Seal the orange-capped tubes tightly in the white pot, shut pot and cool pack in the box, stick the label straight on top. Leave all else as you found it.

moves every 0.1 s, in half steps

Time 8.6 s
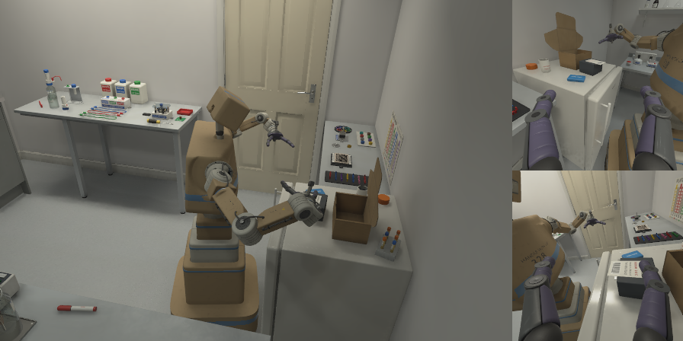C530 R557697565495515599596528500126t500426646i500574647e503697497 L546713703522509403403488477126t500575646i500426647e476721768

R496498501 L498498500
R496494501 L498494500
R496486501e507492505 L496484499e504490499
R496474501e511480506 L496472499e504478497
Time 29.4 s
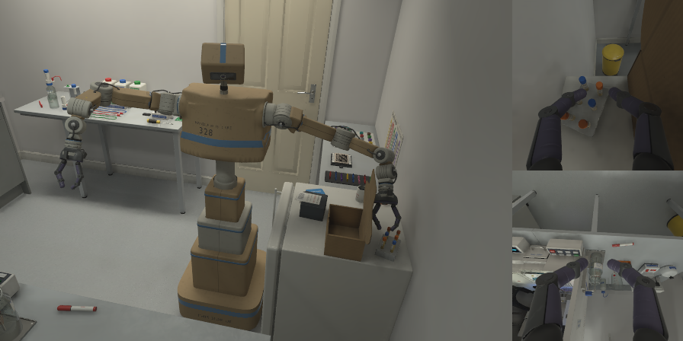C530 R327689546490587451598501480029t500477646i500523646e337624634 L642719532490565425401502515033t500525646i500475646e609663620

L494500487498502502500
L495498497
hold
hold
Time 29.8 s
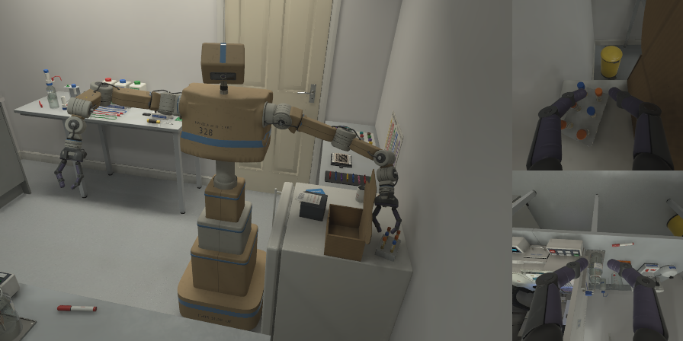C530 R327689546490587451598501480029t500477646i500523646e337624634 L642720529488564424401500516033t500525646i500475646e609661617

hold
hold
hold
L496496503
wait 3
L496502501t500496500i500504500
L496508499
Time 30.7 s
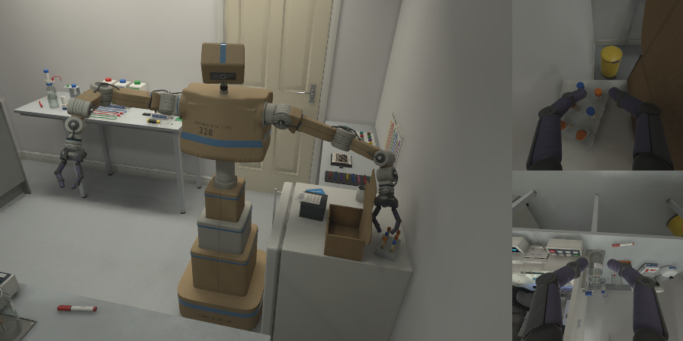C530 R327689546490587451598501481029t500477646i500523646e337624634 L642720529488564424401500516033t500525646i500475646e609662617

L495518493t500496500i500504500
L496526489t500496500i500504500
L496524489t500496500i500504500
L497516492t500496500i500504500
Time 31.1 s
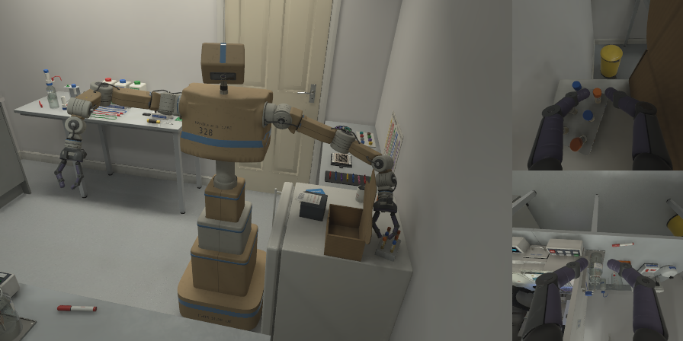C530 R327689546490587451598501481029t500477646i500523646e337624634 L641725526488564424401500516021t500519646i500481646e607663613

L498506498500498500500t500496500i500504500
Lt500496500i500504500
Lt500496500i500504500
Lt500496500i500504500
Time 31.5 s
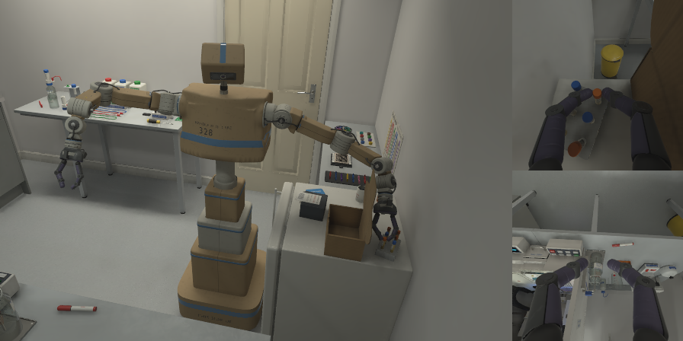C530 R327689546490587451598501481029t500477646i500523646e337624634 L641727526489564424401500515013t500515646i500485646e607663613

Lt500498499i500503499
Lt500493497i500512495
Lt500488494i500519491
Lt500486494i500521490
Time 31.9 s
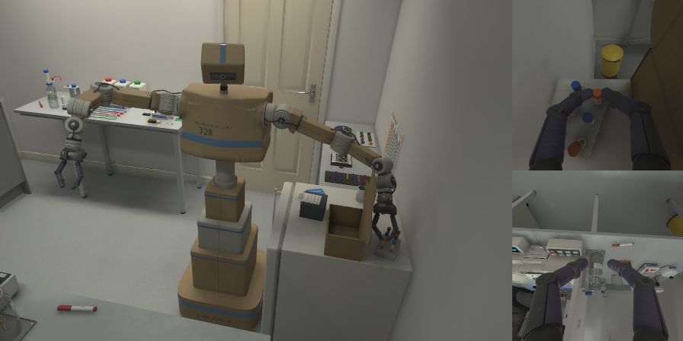C530 R327689546490587451598501481029t500477646i500523646e337624634 L641727526489564424401500515010t500513646i500487646e607663613

L496492503t500486494
L496486503
L498468502
L499450504i500521491
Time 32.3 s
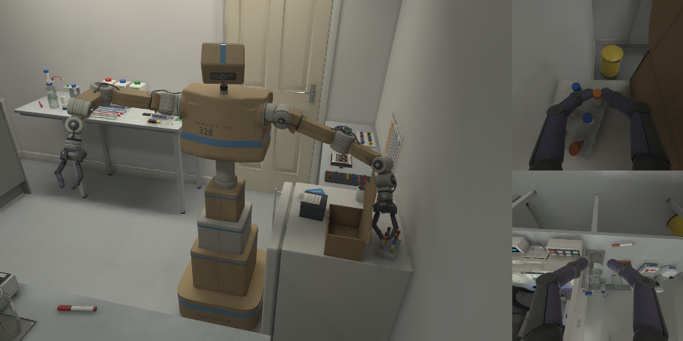C530 R327689546490587451598501481029t500477646i500523646e337624634 L641724526489564424401500515008t500512645i500487646e608663614

L499426506502502498500
L500408510503506495500
L504400522512518486500
L508402535522532474500
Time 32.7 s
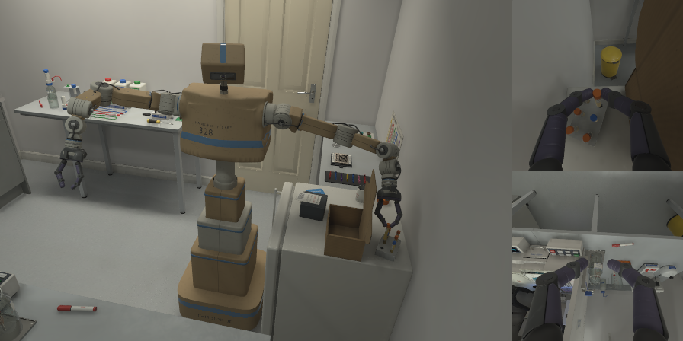C530 R327689546490587451598501480029t500477646i500523646e337624634 L642708527488567427402504520008t500512645i500487646e610654615

L515410552534548460500
L518418568542560448500
L519426576545568441500
L522432581542574440500
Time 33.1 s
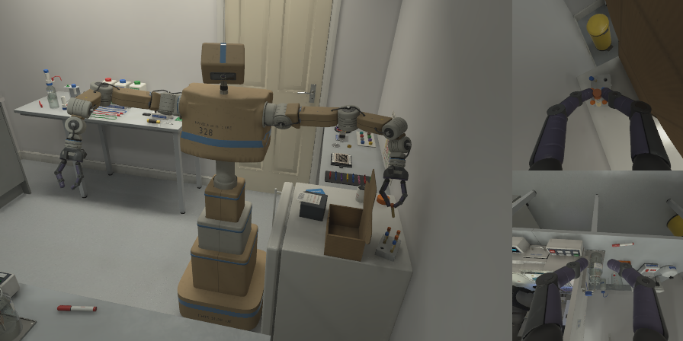C530 R327689545490587451598501481029t500477646i500523646e337624634 L646693540490587451423524558008t500512645i500487646e606630605

L522444590537582443500e478432488
L521458598530588450500e496440535
L523472606525594457500e504440566
L521482608522596462500e505450572
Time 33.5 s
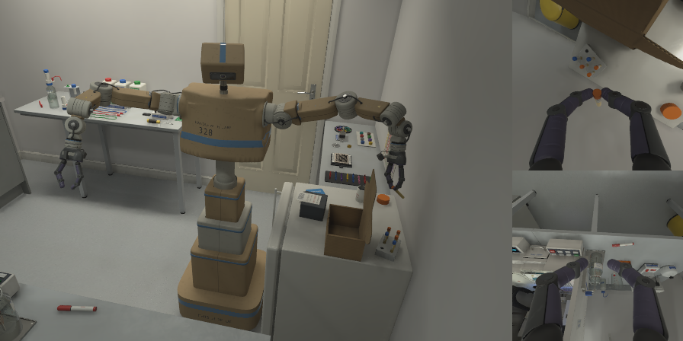C530 R327689546490587451598501480029t500477646i500523646e337624634 L650685555501596471472528592008t500512645i500487646e605617610

L517484609524598465500e500456569
L512484602526598465500e495458566
L500480591530594462500e486450573
L484478580531590458500e478446581
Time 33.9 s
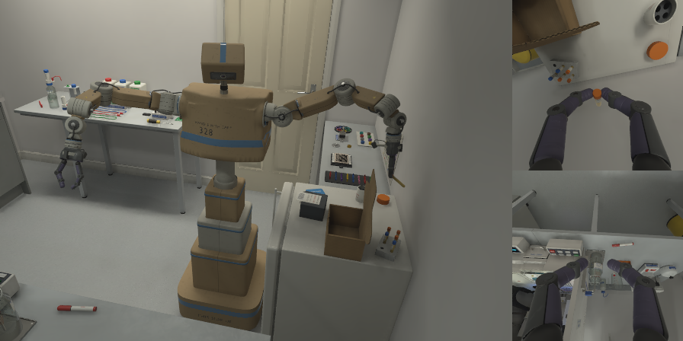C530 R327689546490587451598501481029t500477646i500523646e337624634 L654682578513598485550507586008t500512645i500487646e604608626

L465474569535584457500e470446574
L454474561541580456500e463448557
L449472558550578461500
L449474558559576467500
